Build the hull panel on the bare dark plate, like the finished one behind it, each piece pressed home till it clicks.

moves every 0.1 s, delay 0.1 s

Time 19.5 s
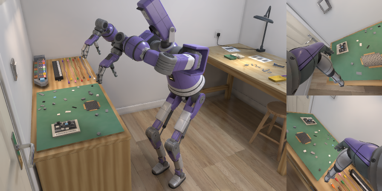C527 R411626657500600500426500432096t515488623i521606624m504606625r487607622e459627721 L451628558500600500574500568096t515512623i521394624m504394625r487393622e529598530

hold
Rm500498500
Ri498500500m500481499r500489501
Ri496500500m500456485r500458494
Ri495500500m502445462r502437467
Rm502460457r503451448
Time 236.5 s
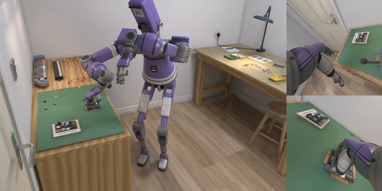C527 R423687575502600497405501467005t518533607i519559608m507545563r490542557e404638648 L473628558500600500531500595096t515512623i521394624m504394625r487393622e554598573

R500498500502500501500t500498500m500500499r500500499
R500496499503500502500t500498500i500502500
Rt500499500i500503500m500499503r500499503
Rm500498507r500499505
Rt500501500i499501500m500498508r500499506
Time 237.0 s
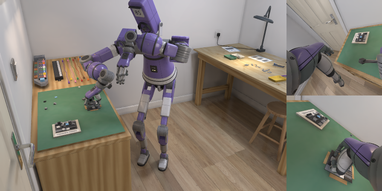C527 R423686575500600500405500468008t518531607i519561608m507545563r490542556e404638646 L473628558500600500531500595096t515512623i521394624m504394625r487393622e554598573

Rt500505500i500496501m499500508r500499508
Rt500505500
Rt500504500i500495500
Rt500502500i500494500
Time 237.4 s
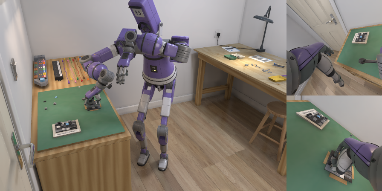C527 R423686575500600500405500468002t518534607i518559608m506543573r490540566e404638646 L473628558500600500531500595096t515512623i521394624m504394625r487393622e554598573

Ri501494500
Rt500502499i501494499
Rt500503500
Rt500503500
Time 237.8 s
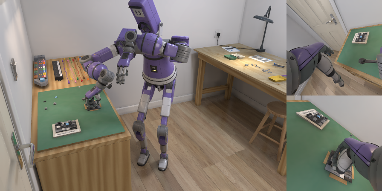C527 R423686575500600500405500468000t518537606i519553608m506544574r490540566e404638646 L473628558500600500531500595096t515512623i521394624m504394625r487393622e554598573

R501501501t500504500
R504502503t500505500
R505505504t500502499i500498499r500500499
R504510503t500501498i500497498m500500498r500500497
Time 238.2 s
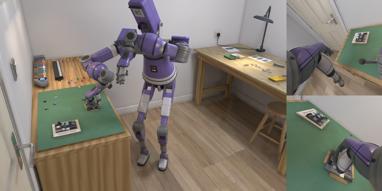C527 R423686576500600500405500468000t517540607i519552608m506544574r490540566e404638646 L473628558500600500531500595096t515512623i521394624m504394625r487393622e554598573

R502515502t501506496i501492496m500500497
R502519501t502512493i503488493m500500497r500500497e501504500
R503520502t502515492i503486493m500500497r500500497
R503520502m500500497r500500497
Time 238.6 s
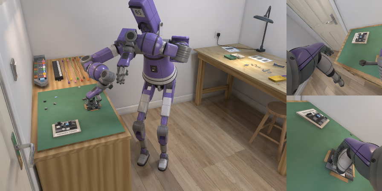C527 R424687576499600498405498468000t518540605i520551605m506544571r490540563e404639647 L473628559500600500531500595096t515512623i521394624m504394625r487393622e554598573

Rt502514493m500500497r500500497
Rm500500497r500500497
Rm500500497
R503513501t502512494i502488495m500500499
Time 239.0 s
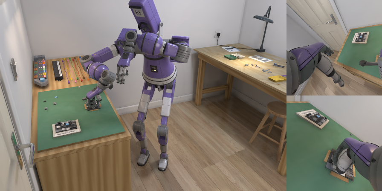C527 R424687576498600497405498468000t518541604i520551605m506544567r490541559e404639647 L473628559500600500531500595096t515512623i521394624m504394625r487393622e554598573

R503501501t501505498i501496499m500500502r500500503
R503493502t500495502i499506502m500500505r500499506
R501490502t500489502i498515502r500499506
R497488507501498500500t500488502m500500506r500500505
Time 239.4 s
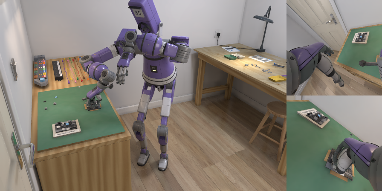C527 R424686576500600500405500468000t518540605i520552606m506544568r490540562e404638646 L473628558500600500531500595096t515512623i521394624m504394625r487393622e554598573

R492489514500496500500m500499504
R484490524500493500500t500496500m500500503
R475493534500490499500
R468496541500488499500
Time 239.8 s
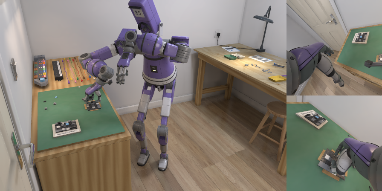C527 R421681582500600500407499462011t518528607i518566608m506543574r490540566e400635653 L473628558500600500531500595096t515512623i521394624m504394625r487393622e554598573

R462498542500486500500
R458499543500486500500
R456499542500486500500
R459500544500487500500
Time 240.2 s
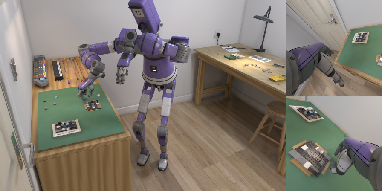C527 R406680599500600500416500446012t518528607i518566608m506544574r490540566e394625681 L473628558500600500531500595096t515512623i521394624m504394625r487393622e554598573

R463500547500487500500
R469500550500488500500e520463558
R474500553500488500500e525463553
R480500556500488499500e529463546
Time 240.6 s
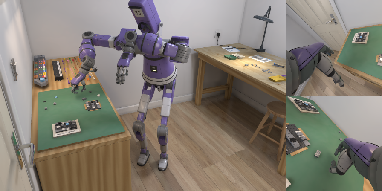C527 R390680618500600500428500431012t518528607i518566608m506544574r490540566e398608706 L473628558500600500531500595096t515512623i521394624m504394625r487393622e554598573

R485500558500487499500
R488501557500487500500
R490502553500487500500
R491503542500489500500
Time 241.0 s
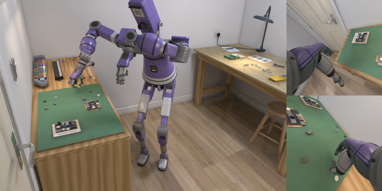C527 R383681642500600500441500419012t518528607i518566608m506544574r490540566e411592723 L473628558500600500531500595096t515512623i521394624m504394625r487393622e554597573

R490505532500492500500
R493506520500495500500
R496506509500497499500
R499504503
